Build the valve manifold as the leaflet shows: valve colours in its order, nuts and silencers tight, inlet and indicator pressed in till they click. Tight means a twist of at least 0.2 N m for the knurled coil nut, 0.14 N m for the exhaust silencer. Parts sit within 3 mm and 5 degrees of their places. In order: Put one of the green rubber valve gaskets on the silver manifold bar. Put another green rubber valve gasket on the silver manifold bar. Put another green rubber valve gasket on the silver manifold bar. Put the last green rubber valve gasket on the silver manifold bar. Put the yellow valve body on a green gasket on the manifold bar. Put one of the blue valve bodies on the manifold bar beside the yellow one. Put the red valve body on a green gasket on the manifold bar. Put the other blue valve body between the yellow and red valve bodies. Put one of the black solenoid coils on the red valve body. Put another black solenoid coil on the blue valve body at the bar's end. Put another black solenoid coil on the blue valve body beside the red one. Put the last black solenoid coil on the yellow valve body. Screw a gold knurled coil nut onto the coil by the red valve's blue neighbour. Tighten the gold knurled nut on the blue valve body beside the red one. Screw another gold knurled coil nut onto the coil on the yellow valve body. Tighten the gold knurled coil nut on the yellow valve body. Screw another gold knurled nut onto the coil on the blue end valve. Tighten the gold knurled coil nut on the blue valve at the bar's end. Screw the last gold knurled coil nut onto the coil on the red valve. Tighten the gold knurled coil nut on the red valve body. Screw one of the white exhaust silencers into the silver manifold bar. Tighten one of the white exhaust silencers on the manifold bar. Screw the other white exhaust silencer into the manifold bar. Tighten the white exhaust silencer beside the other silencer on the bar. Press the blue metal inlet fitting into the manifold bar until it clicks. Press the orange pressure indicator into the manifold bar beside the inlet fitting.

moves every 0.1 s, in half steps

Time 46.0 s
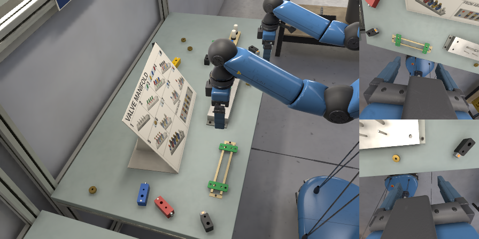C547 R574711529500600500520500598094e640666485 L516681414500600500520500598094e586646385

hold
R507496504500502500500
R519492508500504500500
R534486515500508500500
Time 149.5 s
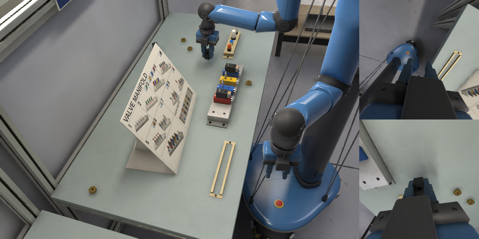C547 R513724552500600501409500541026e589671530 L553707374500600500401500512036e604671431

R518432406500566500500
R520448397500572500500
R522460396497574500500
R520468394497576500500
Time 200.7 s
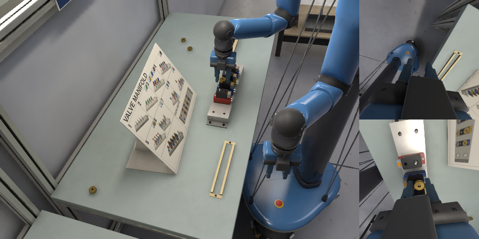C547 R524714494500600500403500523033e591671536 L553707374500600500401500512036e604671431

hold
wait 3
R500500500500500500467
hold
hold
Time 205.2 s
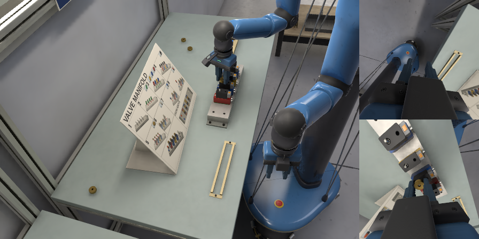C547 R524714494500600500577500436025e590671536 L553707374500600500401500512036e604671431

hold
R500500500500494500500
R500500500500462500500
R500500500500428500500
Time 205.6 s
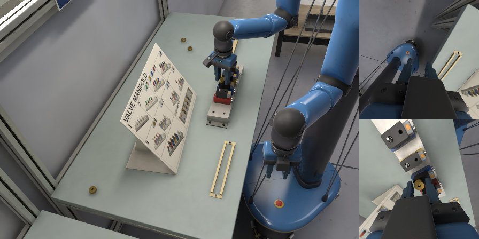C547 R524714494500600500584500446033e590671536 L553707374500600500401500512036e604671431

R500500500500412500500
R500500500500408500500
R500500500500408500500
R500498500500416500500
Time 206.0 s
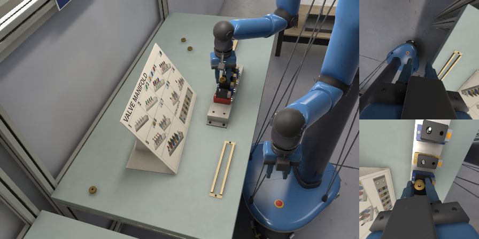C547 R524714494500600500599500511033e590671536 L553707374500600500401500512036e604671431

R500498500500448500500
R500500500500482500500
hold
hold
R502500501500500500467
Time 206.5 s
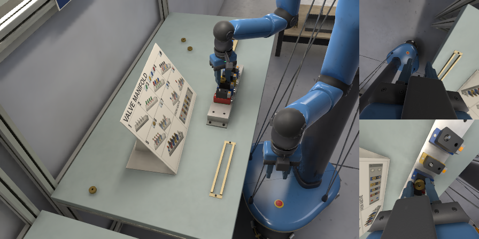C547 R524714494500600500594500534033e590671536 L553707374500600500401500512036e604671431

hold
hold
hold
hold
hold
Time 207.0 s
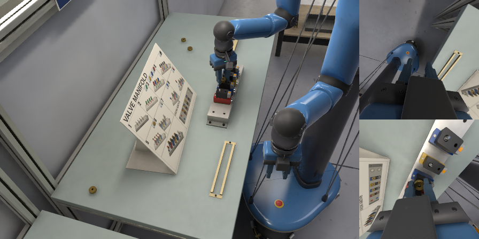C547 R524714494500600501594500534025e591671536 L553707374500600500401500512036e604671431

R500498500500508500500
R500498500500544500500
R500498500500584500500
R500498500500602500500
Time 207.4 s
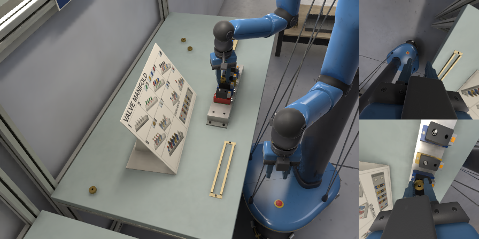C547 R524714494500600501600500503025e591671536 L553707374500600500401500512036e604671431

R500500500500598500500
R500500500500562500500
hold
R500500500500504500500
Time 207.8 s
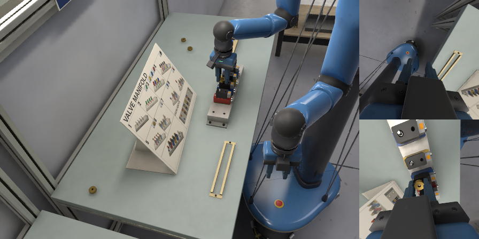C547 R524714494500600500591500457025e590671536 L553707374500600500401500512036e604671431

hold
hold
R500500500500500500510
R500500500500500500508
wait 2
